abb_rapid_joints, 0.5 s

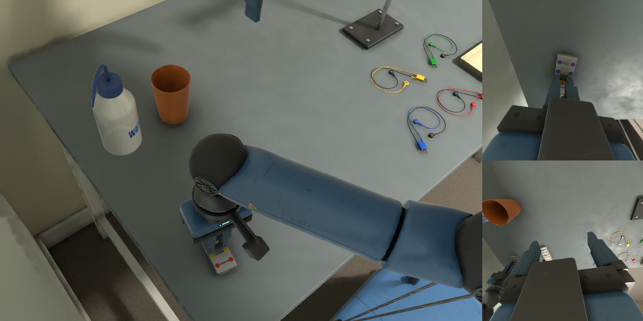R joints -24 54 39 0 -93 24, 657 45 223, 0 0 -100, 0 -100 0, 94. L joints 22 7 82 0 -88 -38, 448 364 29, 0 0 -100, -28 -96 0, 13. Torso joints 790. Camera 228 581 707, 37 -43 -82, -69 -72 7
T_ROB_R: MoveAbsJ [-24.3,53.8,38.8,0.0,-92.6,24.3], vmax, fine, tool0;
T_ROB_R: g_MoveTo 94.0;
T_ROB_L: MoveAbsJ [22.0,6.7,81.8,0.2,-88.4,-38.4], vmax, fine, tool0;
T_ROB_L: g_MoveTo 13.4;
Set_torso [789.8];

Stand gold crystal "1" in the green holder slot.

T_ROB_R: MoveAbsJ [-24.3,53.8,38.9,0.0,-92.6,24.3], vmax, fine, tool0;
T_ROB_L: MoveAbsJ [21.9,6.9,80.8,0.2,-87.6,-38.3], vmax, fine, tool0;
T_ROB_L: g_MoveTo 10.7;
